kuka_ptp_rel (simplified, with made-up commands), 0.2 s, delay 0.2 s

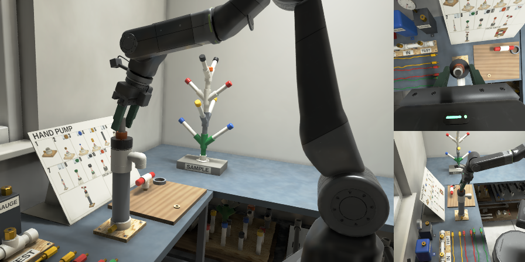R joints -26 27 76 0 56 0, 603 198 316, 32 16 -93, 44 -90 0, 48. Torso joints 470. Base. Camera -146 614 476, 72 -67 -20, -67 -74 6

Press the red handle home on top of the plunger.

PTP_REL {A1 2.13, A2 6.00, A3 -7.94, A4 -1.66, A5 4.69, A6 8.05}
